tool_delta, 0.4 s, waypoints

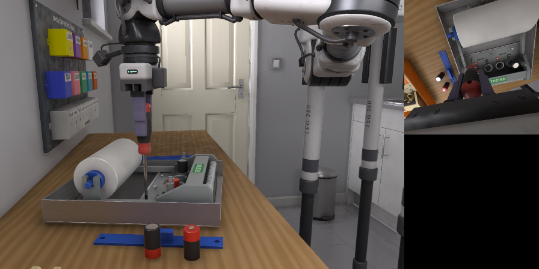R -112 105 628, 0 100 1, 9 -1 100, 31. Base. Camera 278, 0 19 98, 100 1 0

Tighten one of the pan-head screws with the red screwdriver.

R501498502500500610490
